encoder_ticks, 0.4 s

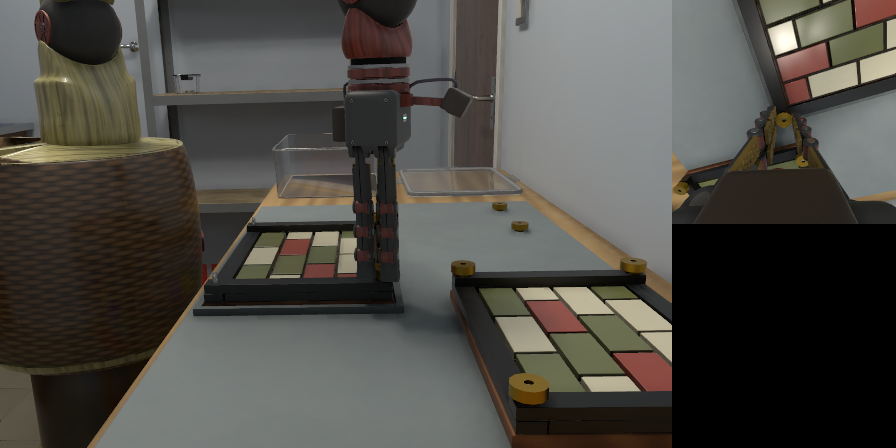R joints 58 27 30 82 0 41 155, 362 -526 70, 0 -1 -100, 54 84 0, 24. Torso joints 255. Camera 140 -1132 268, 26 93 -24, 96 -28 -3
2706,2353,2392,2977,2049,2511,3810,24,255

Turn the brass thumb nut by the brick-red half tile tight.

2705,2351,2392,2978,2047,2513,3954,39,255
